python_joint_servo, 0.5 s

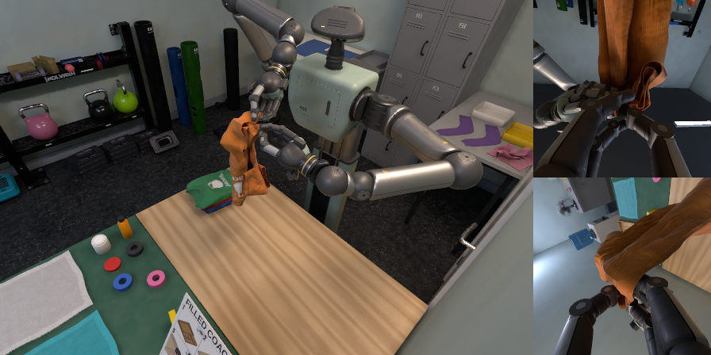R joints 149 19 -98 124 -65 -9 24, 508 55 1381, 82 32 -48, -55 19 -81, 0, tips 0 -5 144, 23 -2 145, 0 12 150, -23 -6 143. L joints 98 69 -100 111 18 45 11, 524 105 1359, 4 -99 15, 100 4 -1, 0, tips 0 4 144, 23 8 143, 0 -13 149, -23 8 143. Torso joints 794. Base. Camera 1040 601 1824, -55 -51 -66, -70 71 3
right.servo_j([2.605, 0.331, -1.712, 2.167, -1.139, -0.165, 0.426])
right.gripper.move(0.000)
right.move_thumb(0.000, -0.005, 0.144)
right.move_index(0.023, -0.002, 0.145)
right.move_middle(0.000, 0.012, 0.150)
right.move_ring(-0.023, -0.006, 0.143)
left.servo_j([1.708, 1.196, -1.751, 1.929, 0.308, 0.786, 0.195])
left.gripper.move(0.000)
left.move_thumb(0.000, 0.004, 0.144)
left.move_index(0.023, 0.008, 0.143)
left.move_middle(0.000, -0.013, 0.149)
left.move_ring(-0.023, 0.008, 0.143)
torso.move(0.794)
base.move(0.000, 0.000, 0.000)

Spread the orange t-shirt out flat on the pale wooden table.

right.servo_j([2.549, 0.451, -1.684, 2.166, -1.071, -0.082, 0.378])
right.move_thumb(0.000, 0.007, 0.137)
right.move_index(0.023, -0.006, 0.143)
right.move_middle(0.000, -0.006, 0.143)
left.servo_j([1.761, 1.286, -1.746, 1.933, 0.205, 0.845, 0.182])
left.move_thumb(0.000, -0.007, 0.137)
left.move_middle(0.000, 0.004, 0.143)
